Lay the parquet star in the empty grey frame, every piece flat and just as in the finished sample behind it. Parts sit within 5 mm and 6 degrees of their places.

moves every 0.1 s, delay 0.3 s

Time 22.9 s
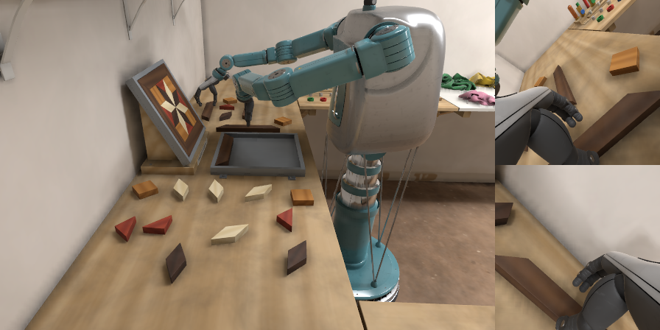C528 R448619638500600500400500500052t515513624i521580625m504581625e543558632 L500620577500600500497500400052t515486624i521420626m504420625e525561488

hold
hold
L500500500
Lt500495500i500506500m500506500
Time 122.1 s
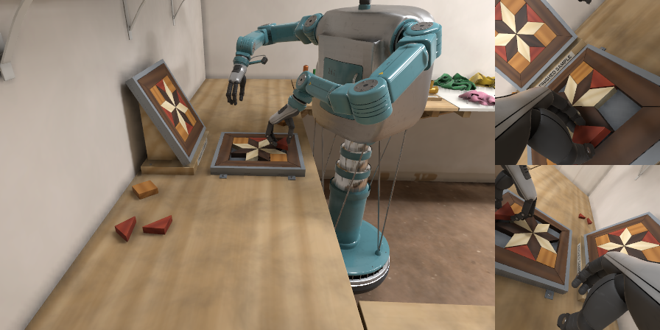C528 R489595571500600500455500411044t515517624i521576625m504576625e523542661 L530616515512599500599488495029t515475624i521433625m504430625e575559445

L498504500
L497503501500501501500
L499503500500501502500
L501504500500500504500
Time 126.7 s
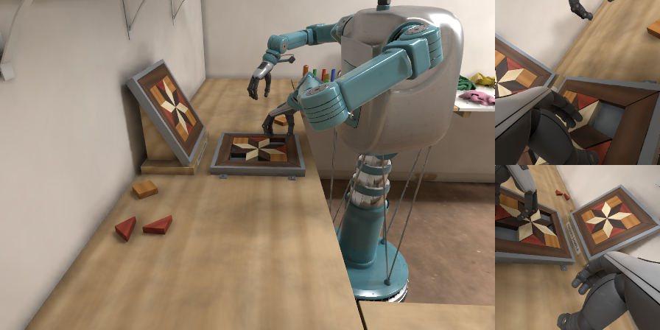C528 R515595588499600500422499438044t515517624i521576625m504576625e584542656 L528613520500600500586500449050t515485624i521421625m504420625e542559434

R500500500500500499500 B503542425
B503540429
B503537433
B502534438
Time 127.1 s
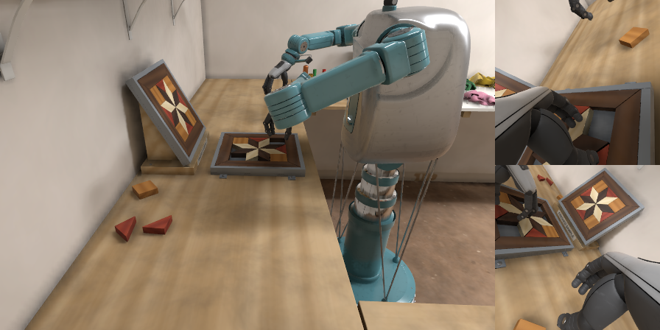C528 R532595593499600500409499459044t515517624i521576625m504576625e615542641 L528613523500600500571500430050t515485624i521421625m504420625e521559437

B502530445
B502526452
B501522460
B500518468
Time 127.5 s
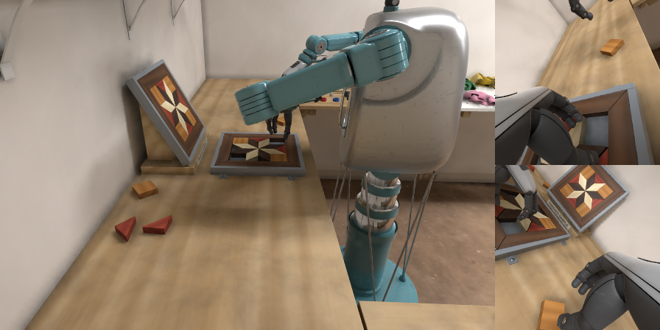C528 R547595593500600500402500479044t515517624i521576625m504576625e639542623 L529613526500600500555500416050t515485624i521421625m504420625e504559443

B500513477
B500508487
B500503495
hold
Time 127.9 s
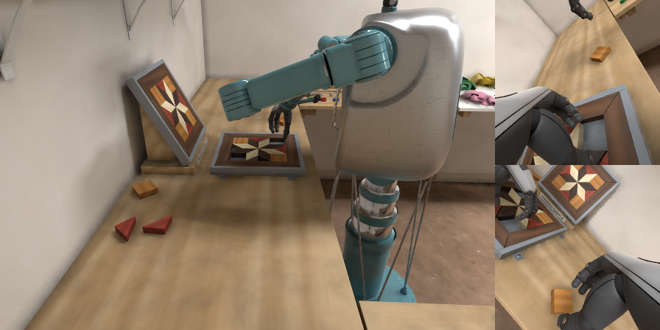C528 R557595592500600500400500492044t515517624i521576625m504576625e651542610 L529613528500600500544500410050t515485624i521421625m504420625e494559448

hold
hold
hold
R492508502500493500500t500497500i500503500m500504500 L495500493500494500500
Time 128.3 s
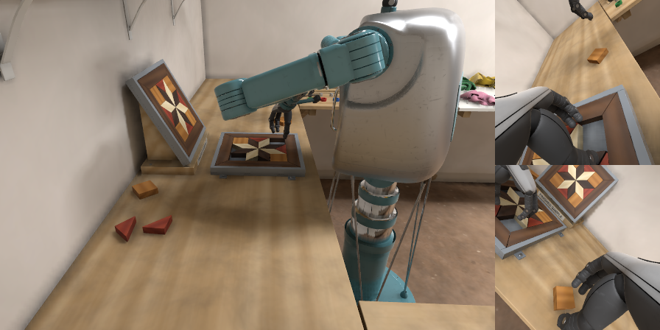C528 R558595591500600500400500494044t515517624i521576625m504576625e653542607 L530613528500600500542500409050t515485624i521421625m504420625e492559449

R483518504500485500500t500491500i500509500m500509500 L490500485500486500500
R472530507500476500500t500488500i500511500m500512500 L484500477500479500500
R465536509500471500500 L479501470500474500500
R464533509500470500500 L475501464500470500500e500505478
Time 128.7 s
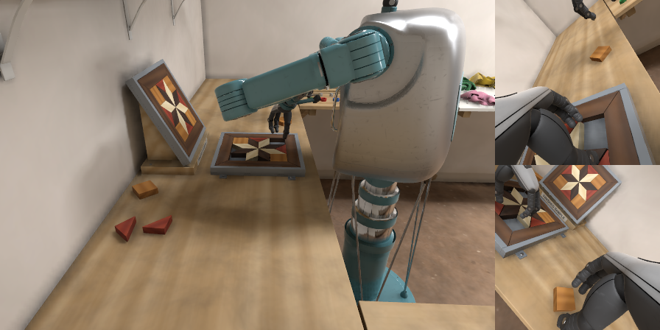C528 R556597592500600500401500487047t515516624i521578625m504578625e652543607 L528613526500600500547500412050t515485624i521421625m504420625e492560448

R468527507501472501500 L473500460500469500500
R477526505501478501500 L472500459499468500500
R486526503501485501500 L472501459499468500500
R494517502501492500500 L473500459499469500500e502501474
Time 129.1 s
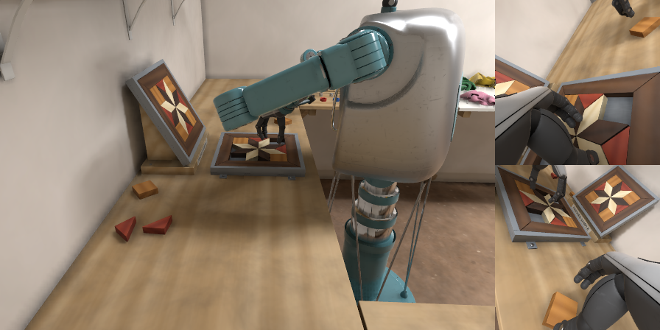C528 R542611595501600499414500449067t515505624i521588625m504588625e635557608 L519613513500600501577500437050t515485624i521421625m504420625e493563440

L472500459500469500500e503498474
L472500459499468501500e503498474
L472501459499468500500e504497475
L472501460500469500500e504496474
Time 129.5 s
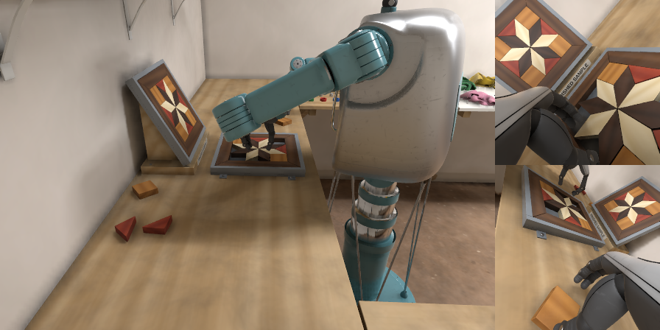C528 R537619596500600499425500433068t515505624i521588625m504588625e623564605 L507613495500600500598500478050t515485624i521421625m504420625e493564428

L472500460500469500500e503492475
L472500459499469500500e502486477
L472499459499469501500e502484478
L472500460499469501500e503487479
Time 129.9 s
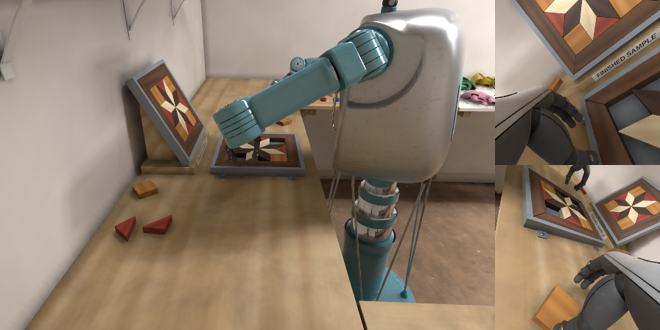C528 R537619596500600500425500434068t515505624i521588625m504588625e623564605 L495613478500600501597499525050t515485624i521421625m504420625e495563417

L472500460500469500500e505489479
L472500459500468500500e506490480
L473500459500468500500
L473500459499469500500
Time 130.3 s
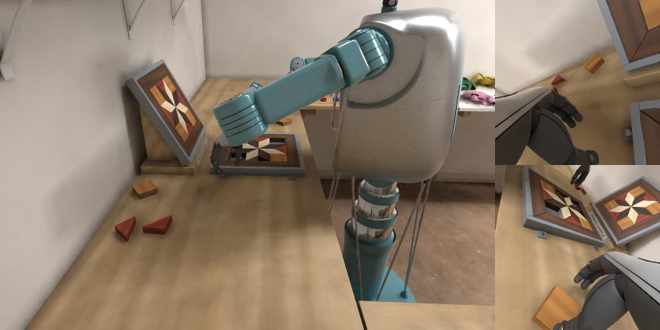C528 R537619596500600500425500434068t515505624i521588625m504588625e623564605 L483613460500600500576500565050t515485624i521421625m504420625e496557407

L472500460499469500500
L472500460500469500500
L472500459500469500500
L472500459500469501500
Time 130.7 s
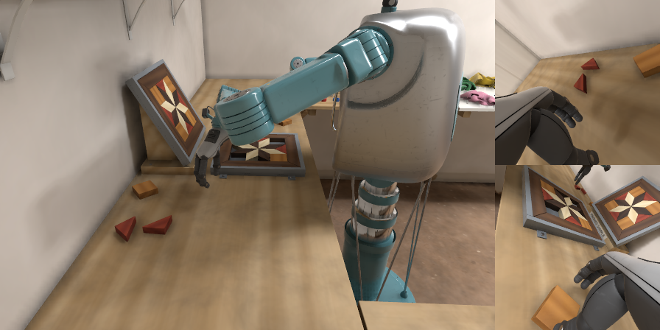C528 R537619596500600500425500434068t515505624i521588625m504588625e623564605 L471613443500600500538500593050t515485624i521421625m504420625e499553399

L472500460499469501500
L472500459499469500500e496496504
L473500460500470500500
L476500465500472501500
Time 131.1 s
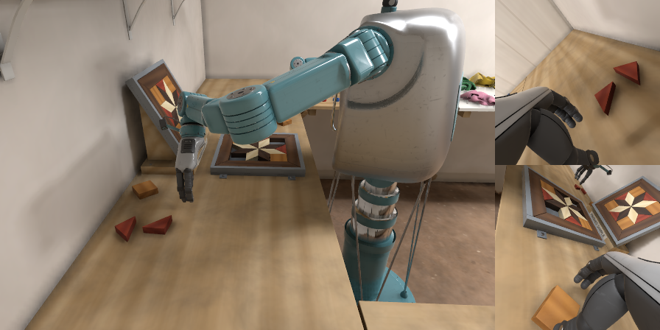C528 R537619596500600500425500434068t515505624i521588625m504588625e623564605 L459613425500600500492500600050t515485624i521421625m504420625e500551395

L481502472499475501500
L487512481499481501500
L492521488499487500500
L496517494499494500500
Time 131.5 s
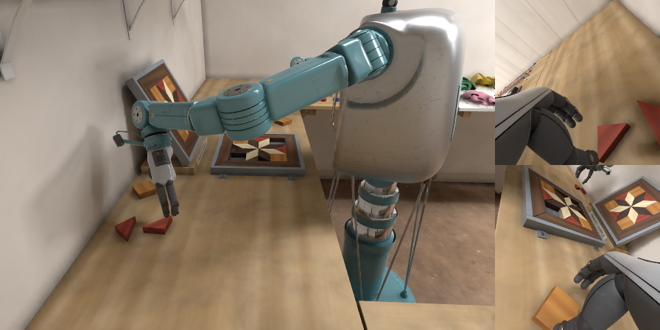C528 R537619596500600500425500434068t515505624i521588625m504588625e623564605 L449613410500600501451500587050t515485624i521421625m504420625e498550398

hold
R500500500 L500500500500500501500
hold
hold
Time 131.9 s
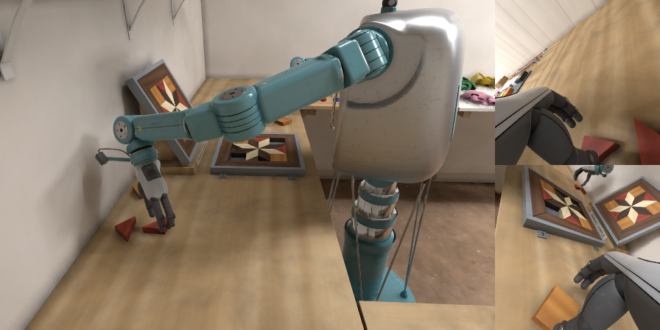C528 R537619596500600500425500434068t515505624i521588625m504588625e623564605 L445620405501600500437500578050t515485624i521421625m504420625e496554405

L500500500
R500500501
hold
hold
hold
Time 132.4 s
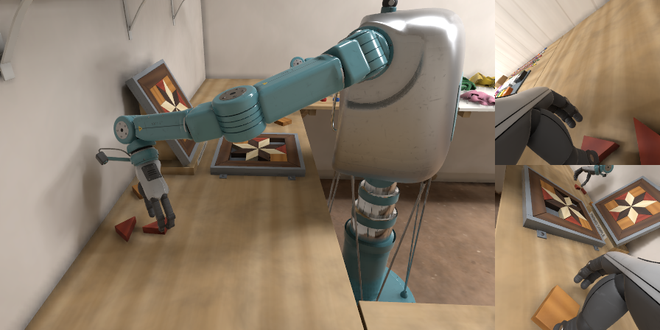C528 R537619596500600500425500434068t515505624i521588625m504588625e623564605 L446620405500600500437500578050t515485624i521421625m504420625e496553405

L499503505500501500500
L499506509500502500500
L499510507
L500511502
L500510500
